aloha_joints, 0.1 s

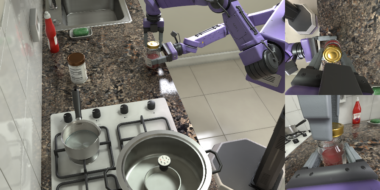R joints 55 10 101 81 -20 23 66, 592 190 49, 64 75 -14, 76 -65 0, 73. L joints 134 -16 -5 68 33 -86 154, 591 179 123, -9 13 -99, 82 57 0, 60. Torso joints 758. Camera -85 1321 1048, 39 -61 -69, -84 -54 0
[2.334, -0.279, -0.087, 1.180, 0.579, -1.500, 2.691, 0.64, 0.966, 0.173, 1.764, 1.417, -0.352, 0.399, 1.154, 0.77, 0.758]

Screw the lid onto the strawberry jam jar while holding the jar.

[2.327, -0.280, -0.089, 1.187, 0.574, -1.482, 2.681, 0.49, 0.966, 0.173, 1.764, 1.416, -0.353, 0.399, 1.153, 0.62, 0.758]
